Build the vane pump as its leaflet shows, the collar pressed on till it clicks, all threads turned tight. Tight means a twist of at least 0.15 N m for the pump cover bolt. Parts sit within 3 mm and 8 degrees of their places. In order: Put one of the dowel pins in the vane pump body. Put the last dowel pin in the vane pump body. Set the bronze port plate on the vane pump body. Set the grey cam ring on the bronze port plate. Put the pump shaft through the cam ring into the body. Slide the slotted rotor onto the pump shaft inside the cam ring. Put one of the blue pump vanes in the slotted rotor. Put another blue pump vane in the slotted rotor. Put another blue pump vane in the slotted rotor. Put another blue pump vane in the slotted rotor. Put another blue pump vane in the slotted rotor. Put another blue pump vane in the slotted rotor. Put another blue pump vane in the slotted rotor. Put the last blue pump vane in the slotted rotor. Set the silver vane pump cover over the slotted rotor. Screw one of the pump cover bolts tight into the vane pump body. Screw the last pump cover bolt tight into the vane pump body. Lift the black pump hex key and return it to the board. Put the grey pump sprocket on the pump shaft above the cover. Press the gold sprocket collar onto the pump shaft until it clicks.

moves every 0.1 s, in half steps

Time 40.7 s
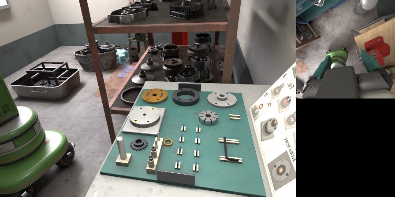C531 R352551388500600500452500412094e273501420

hold
B501499501
B505497502
B510494505
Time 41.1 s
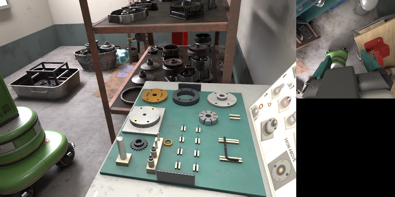C531 R354551387500600500453500412094e274501419

B515492508
B519489510
B523487512
B528484514
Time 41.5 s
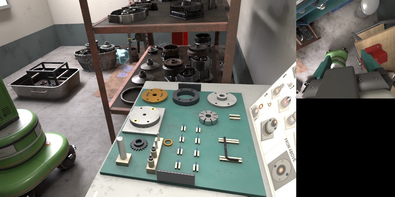C531 R364551382500600500456500410094e282501412

B532482516
B535480517
B537479519
B539478520
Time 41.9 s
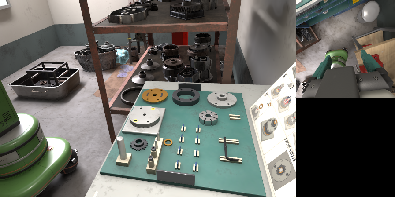C531 R382551373500600500461500408094e297501399

B541477521
B543476522
B544476522
B543476522
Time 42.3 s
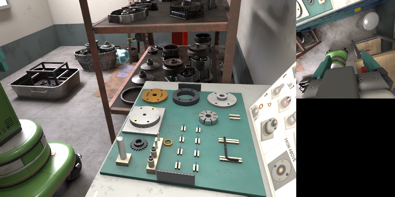C531 R404551363500600500467500406094e317501384

B543476522
B542476521
B540477520
B537479520
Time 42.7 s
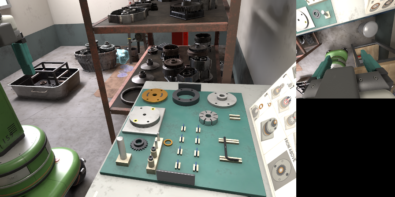C531 R425551355500600500473500404094e338501370

B535481518
B532482516
B528484514
B524486513
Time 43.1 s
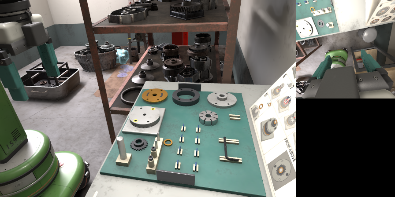C531 R441551351500600500478500403094e355501361

B520489510
B515491508
B510494505
B506497503
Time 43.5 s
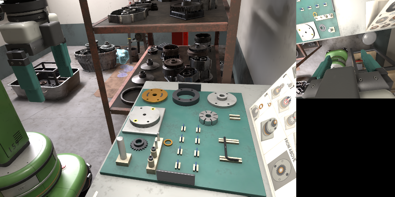C531 R449551349500600500480500402094e363501357

hold
hold
hold
R500502500
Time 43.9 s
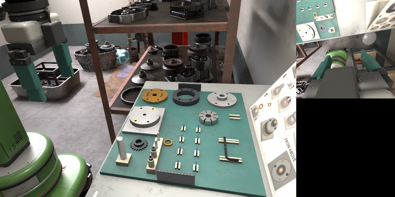C531 R449551349500600500480500402094e364501356

R500508500e500508500
R500518500e500520500
R500528500e500530500
R500538500e500538500
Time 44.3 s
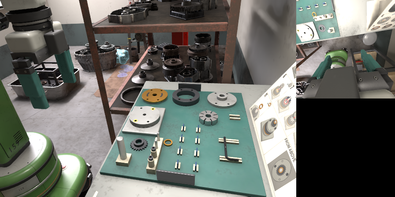C531 R449556349500600500480500402094e364505356

R500546500e500544500
R500554500e500550503
R500546500e499544501
R499542501e500542500
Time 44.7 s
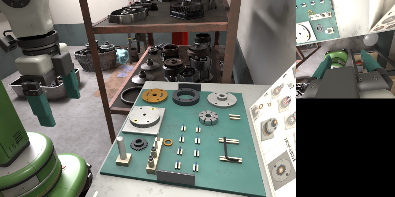C531 R449566349500600500480500402094e364514357

R499542501e500544500
R500542500e500544500
R500542500e500542500
R501540501e500542500
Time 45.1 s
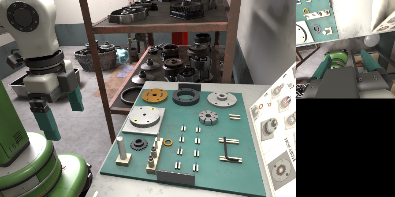C531 R449575349500600500480500402094e364524357

R500538500e500540500
R500538500e500538500
R500538500e500538500
R500538500e500538500
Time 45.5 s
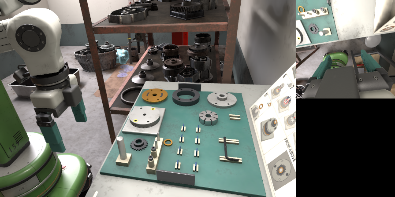C531 R449583349500600500480500402094e364532357

R500538500e500538500
R499536501e500538500
R499538501e500540500
R500542500e500542500
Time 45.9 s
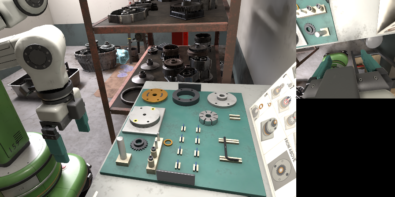C531 R449592349500600500480500402094e364540357

R500542500e500540500
R500538500e500538500
R500536500e500538500
R500536500e500538500
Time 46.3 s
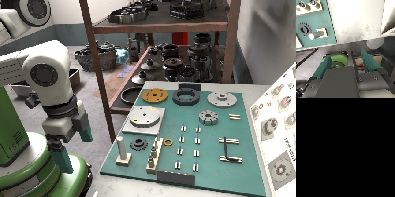C531 R449600349500600500480500402094e364549357

R500536500e501538499
R500538500e501540499
R500536500e501540499
R500530500e500534497
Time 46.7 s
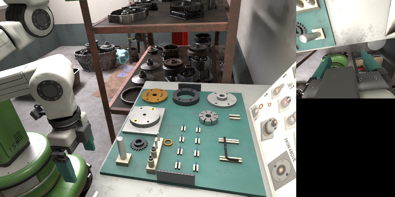C531 R449608349500600500480500402094e364557357

R500520500e500522497
Re501510499
hold
hold
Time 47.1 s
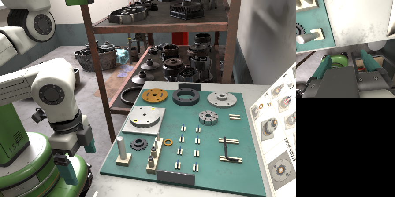C531 R449609349500600500480500402094e364560356

hold
hold
E505499
E524497
E549493
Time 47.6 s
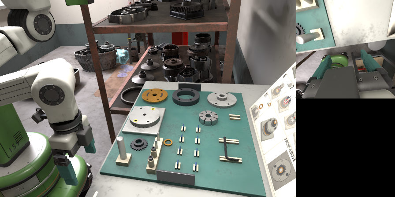C531 R449610349500600500480500402094e364560356

E565491
E560491
hold
hold
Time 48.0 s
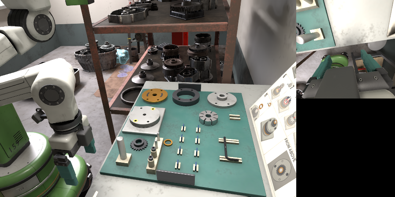C531 R449610349500600500480500402094e364560356

hold
hold
hold
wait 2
R511496508500488500460
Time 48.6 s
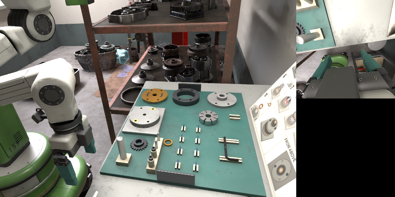C531 R449610349500600500480500402094e364560356

R525492518500474500460
R552490536500454500460
R577490553500436500500
R597492565500424500460
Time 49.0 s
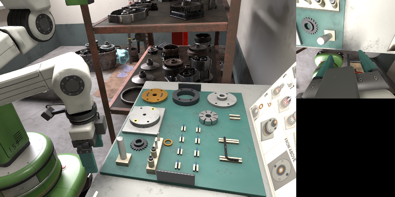C531 R459608356500600500511500401075e374558352

R607492571500422500460
R611494575500420500460e625480476
R611496575500420500463e628482486
R607500575499420498500e627488497
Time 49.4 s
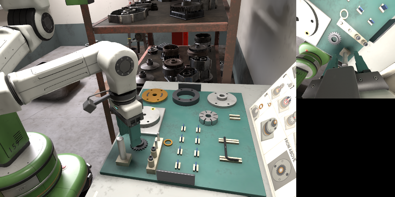C531 R482607372499600500564500423048e400554347

R601504569501422497500e615490505
R577516553502436499500
R549526533500454500500
R523524515499474498500
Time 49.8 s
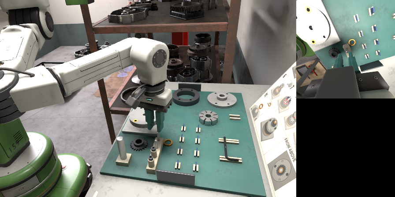C531 R498610383499600500592501461020e419554349

R507512505
R499504498
hold
hold
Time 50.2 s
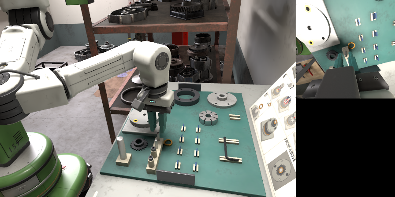C531 R499612384500600500594500465020e420555350

R500500500
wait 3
R498506496
R497514495
R497524495
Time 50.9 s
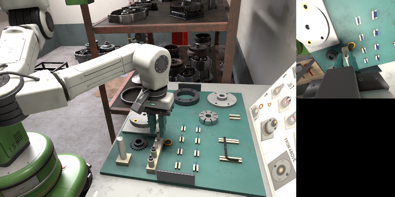C531 R499614383500600500594500465020e419556350

R499528498
R500520500
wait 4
R500498500
hold
R500498500
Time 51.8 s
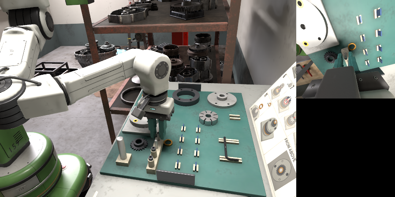C531 R499617383500600500593500465020e419558350

hold
hold
R500498500501502502480
hold
R500500500500500500500
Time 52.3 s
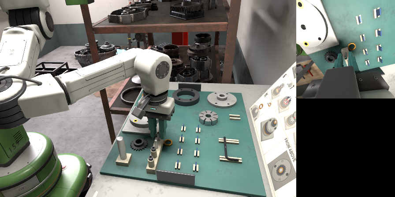C531 R499617383500600500593500464020e419558350

R500500500
hold
hold
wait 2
R500496500
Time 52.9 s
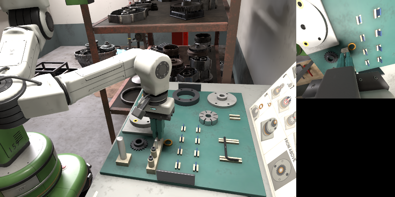C531 R499617383500600500593500464006e419558350

R500488500
R500476500
R500466500
R491458509500496500500
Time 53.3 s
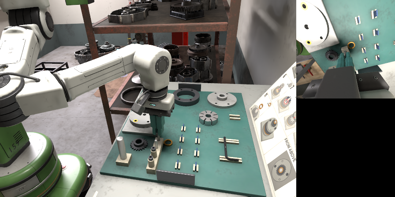C531 R499612383500600500593500464006e419556350

R480452526500490500500
R461458547500484500500e486472491
R444468570500480500500
R434482581501478502500
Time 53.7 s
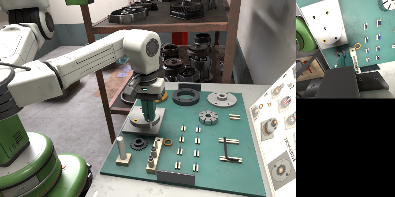C531 R491604392501600499597499474006e417551348

R434492581501476502500
R447506568501480502500
R465522545500486500500
R481526524503492501500
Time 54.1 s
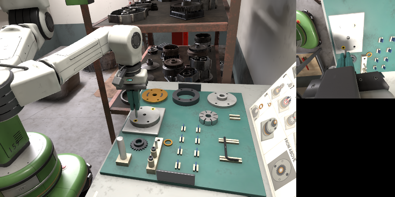C531 R480605405500600499599500488006e416553349

R491518509
R499510503
hold
hold
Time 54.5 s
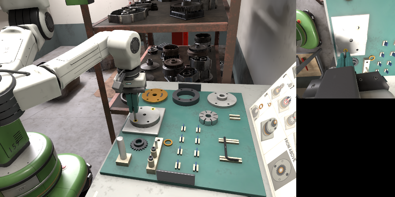C531 R479608407500600501599500489006e416555349

hold
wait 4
R499502498
R497506499497498499500
R498508501
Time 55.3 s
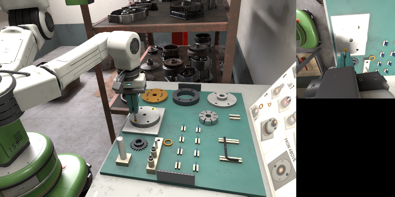C531 R479609407500600500599500490006e415555349

R498508501
R500510500
R500514500
R500514500
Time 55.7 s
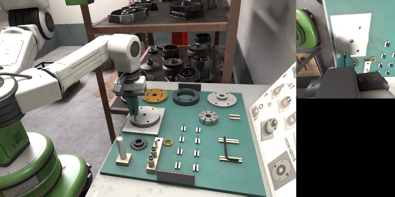C531 R479611407500600499600500490006e415557349

R500512500
R500508500
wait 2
R500502500500500500514
hold
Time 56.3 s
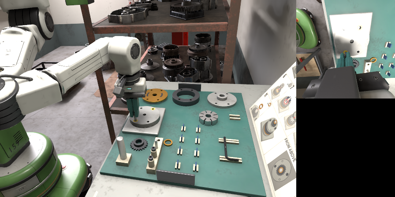C531 R479612407500600499600500490006e415558350

hold
hold
hold
hold
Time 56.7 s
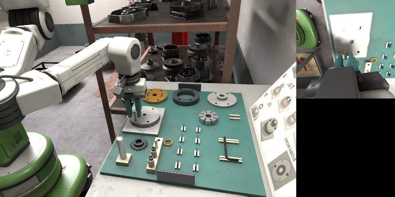C531 R479613407500600500600500490020e415558350

R500490500
R500476500
R505464488500504500500
R518460466500510500500
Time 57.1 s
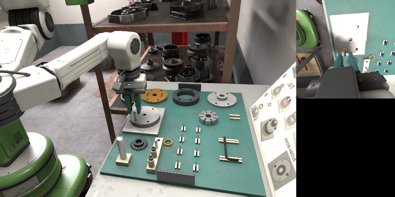C531 R480607405500600499599500488020e415556349

R534468435500516500500
R546482411500520500500
R553498398500522500500e491486496
R557508396500522500500e498488496
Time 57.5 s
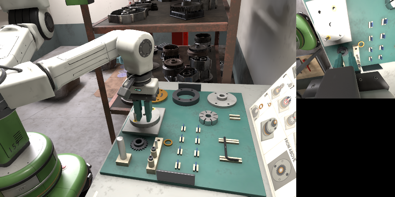C531 R490605386500600500597500474020e413551348

R548518410500520500500e507500501
R534530435500516500500
R519538463499510498500
R508540485
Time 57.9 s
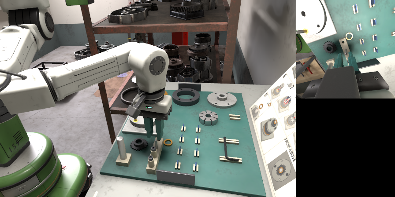C531 R497611374500600500593500464020e415553348

R503536496
R500532500
R500522500
hold
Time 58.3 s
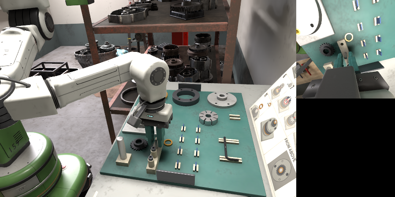C531 R497617374500600500593500464020e414557349

hold
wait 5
R498500501500500500480
hold
hold
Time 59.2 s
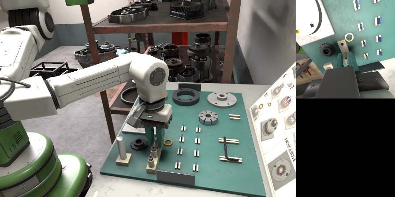C531 R497617374500600500593500464020e414557349

hold
hold
hold
hold
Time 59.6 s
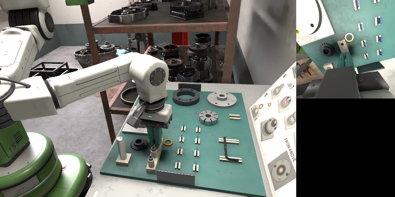C531 R497617374500600500593500464006e414557349

hold
R500494500
R500486500
R500476500
R500466500
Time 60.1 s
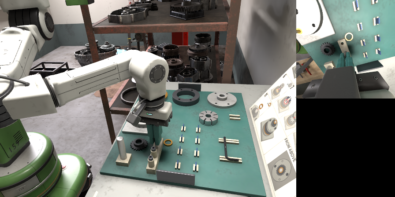C531 R497614374500600500593500464006e414556349

R501458515500498500500
R499456541500492500500
R497462573500488500500e528478501
R497472603501484502500e544486507
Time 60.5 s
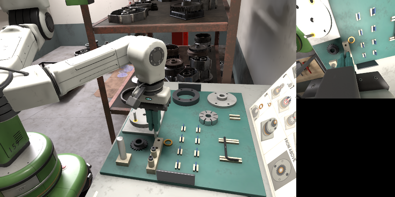C531 R496606382501600500595499469006e417552349

R497480621501482502500e557492511
R497488625501482502500e564498514
R495492622500484500500e569502520
R495498617502484499500e573504528
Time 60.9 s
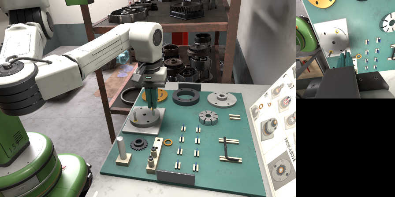C531 R495603408500600499598500481006e430551352

R497510598502486499500
R498522566500488500500
R499524537
R499518516
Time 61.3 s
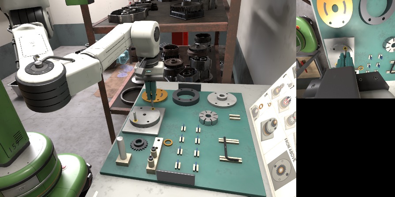C531 R495606423500600499599500489006e440554357

R500510504
hold
hold
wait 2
R499498498500498500500
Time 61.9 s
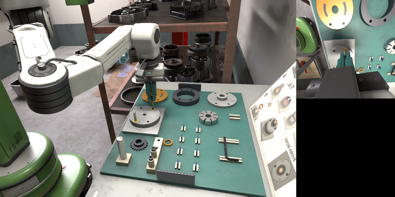C531 R495608423500600500599500489006e441555357

hold
R500500500
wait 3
R500502500
R498506501
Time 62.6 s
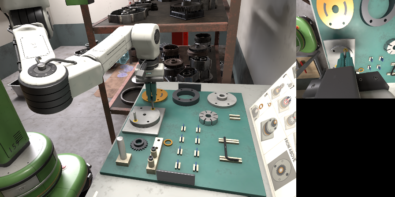C531 R495608423500600500599500490006e440555357

R498508501
R500508500
R500510500
R500514500
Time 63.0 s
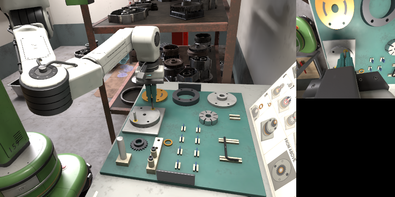C531 R495610423500600500599500490006e440556357

R500514500
R500512500
hold
hold
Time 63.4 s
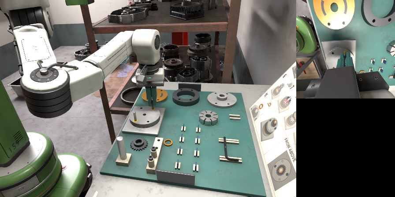C531 R495612423500600500599500490006e440558357

hold
R500500500502500499540
R500500500502500499540
R500500500500500500540
R500500500500500500540
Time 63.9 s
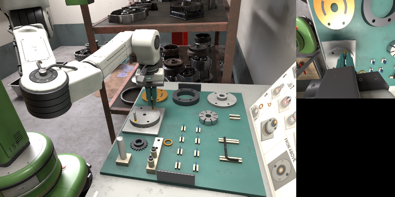C531 R495612423500600500599500490012e439558357

R498500501500500500540
R498500501500500500535
R500500500
hold
